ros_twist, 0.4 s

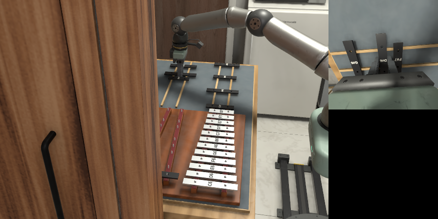R 684 -306 889, 0 0 -100, -4 100 0, 24. Base. Camera 354 1282 1714, 21 -82 -53, -97 -23 -3

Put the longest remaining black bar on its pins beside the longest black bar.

twist: {linear: {x: -0.001, y: 0.011, z: 0.105}, angular: {x: 0.00, y: 0.00, z: 0.00}}
gripper: {position: 0.021}
cmd_vel: {linear: {x: 0.000, y: 0.000}, angular: {z: 0.000}}
